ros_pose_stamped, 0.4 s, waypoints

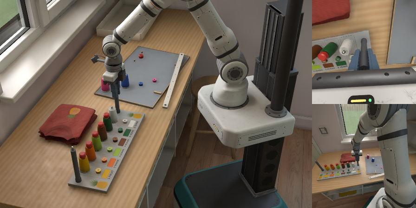R 522 -132 118, 0 0 -100, -65 -76 0, 17. Base. Camera 820 1350 1176, -24 -76 -60, -95 32 -2
pose: {position: {x: 0.5218, y: -0.1317, z: 0.1181}, orientation: {x: -0.939, y: 0.345, z: 0.000, w: 0.001}}
gripper: {position: 0.0170}
base: {forward: 0.0000, left: 0.0000, turn_left: 0.000}

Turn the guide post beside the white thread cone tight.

pose: {position: {x: 0.5219, y: -0.1327, z: 0.1188}, orientation: {x: -0.685, y: 0.729, z: 0.005, w: -0.001}}
gripper: {position: 0.0147}
